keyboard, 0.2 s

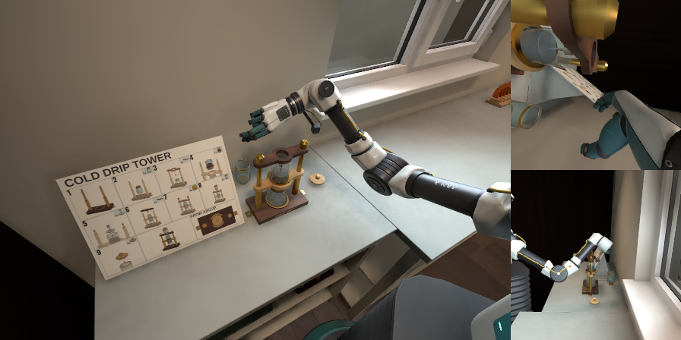R -12 412 609, -80 53 28, -40 -12 -91, 72, tips 15 4 124, 24 90 125, 7 90 126, -10 40 66, -21 39 59. Base. Camera 662, 1 69 72, 100 -1 0

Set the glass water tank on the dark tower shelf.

> a14 f38 w6 i5 q6 j3
